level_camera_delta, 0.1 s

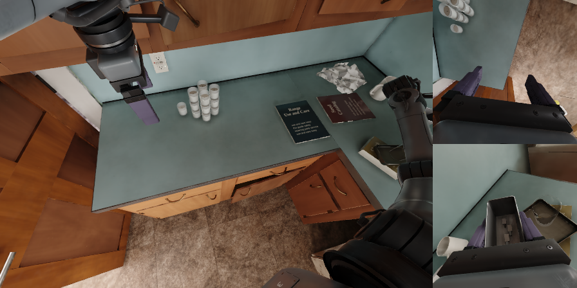R 832 528 423, 82 54 -19, -39 27 -88, 59. L -147 256 250, 2 100 4, 30 3 -95, 94. Base. Camera 729, 0 87 49, 100 0 0

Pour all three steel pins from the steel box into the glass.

R505494494527518503490
